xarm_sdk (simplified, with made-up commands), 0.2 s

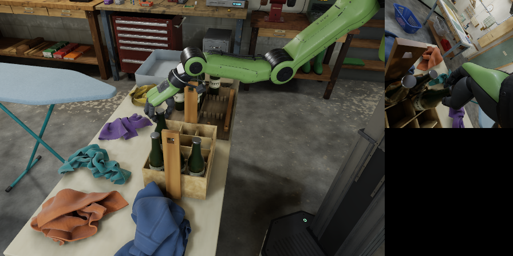R 694 -277 266, 1 -24 -97, 100 5 -1, 21, tips 15 27 124, 25 63 126, 7 63 126, -10 44 56. Base. Camera 815 434 773, -25 -75 -61, -95 31 1
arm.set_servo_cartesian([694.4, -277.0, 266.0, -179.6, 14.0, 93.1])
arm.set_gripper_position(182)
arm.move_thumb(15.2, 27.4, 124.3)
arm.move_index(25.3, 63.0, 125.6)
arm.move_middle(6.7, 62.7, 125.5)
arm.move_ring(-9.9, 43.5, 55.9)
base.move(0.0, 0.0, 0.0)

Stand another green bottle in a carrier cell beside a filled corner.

arm.set_servo_cartesian([694.0, -276.4, 238.8, -180.1, 13.9, 93.5])
arm.set_gripper_position(51)
arm.move_thumb(19.1, 58.5, 112.2)
arm.move_index(21.5, 45.5, 118.8)
arm.move_middle(5.7, 48.8, 119.3)
arm.move_ring(-9.9, 43.6, 56.0)
